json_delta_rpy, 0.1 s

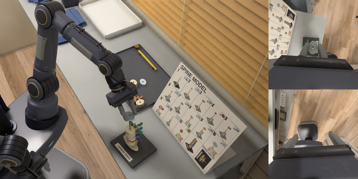R 370 -152 1042, 0 0 -100, 0 -100 0, 110. L 498 246 1055, 47 -16 -87, -33 -94 0, 34. Base. Camera 866 -298 1981, -35 55 -76, 85 53 -1

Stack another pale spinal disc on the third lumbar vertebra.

{"left": {"position": {"x": 0.1, "y": -0.3, "z": -2.4}, "grip": 0.26}}
